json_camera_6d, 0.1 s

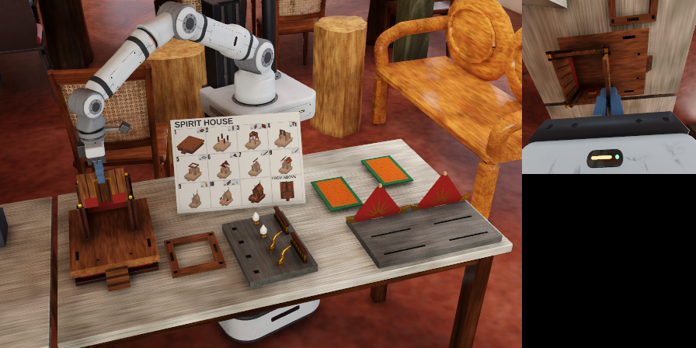R -442 10 1634, 3 85 52, 28 49 -82, 5. Base. Camera 1105, -2 -85 -52
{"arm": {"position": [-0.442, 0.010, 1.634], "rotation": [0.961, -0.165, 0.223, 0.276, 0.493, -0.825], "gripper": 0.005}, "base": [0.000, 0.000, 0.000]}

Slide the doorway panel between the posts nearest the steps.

{"arm": {"position": [-0.441, 0.036, 1.650], "rotation": [0.961, -0.166, 0.222, 0.276, 0.494, -0.824], "gripper": 0.000}, "base": [0.000, 0.000, 0.000]}
